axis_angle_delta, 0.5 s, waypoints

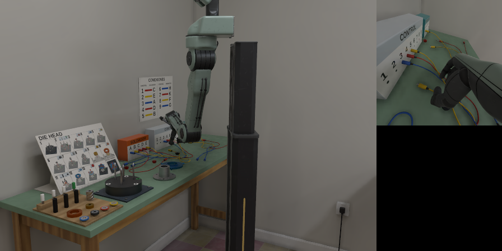R 230 -614 57, 25 -23 -94, -68 -73 0, 16, tips 23 31 129, 23 81 130, 8 53 90, -13 48 80. Base. Camera 132 1633 586, 1 -98 -18, -100 -1 0

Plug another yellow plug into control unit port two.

position: 1.2 -0.6 -0.9; rotation: 0.06 0.01 -1.00 1.4; gripper: 1.1; thumb: 0.0 0.2 -0.1; index: 0.0 -0.6 -0.1; middle: 0.0 0.0 -0.1; ring: 0.0 0.0 -0.1
base: 0.0 0.0 0.0
